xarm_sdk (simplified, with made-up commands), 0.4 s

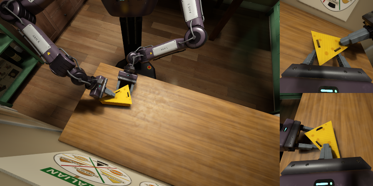R 496 -132 73, 16 59 -79, 96 -27 0, 0. L 469 -74 31, 82 -32 -47, -24 -94 23, 69. Base. Camera 767 -8 750, -37 4 -93, 7 100 2
right.set_servo_cartesian([496.1, -132.0, 72.7, -179.7, -37.9, 74.4])
right.set_gripper_position(0)
left.set_servo_cartesian([469.2, -74.3, 31.4, 153.9, -58.4, 8.4])
left.set_gripper_position(529)
base.move(0.0, 0.0, 0.0)

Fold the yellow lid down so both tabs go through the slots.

right.set_servo_cartesian([495.6, -132.3, 85.3, -179.8, -37.9, 74.5])
left.set_servo_cartesian([452.8, -68.2, 31.7, 153.9, -58.4, 8.5])
left.set_gripper_position(838)
base.move(-0.1, 0.1, 0.0)
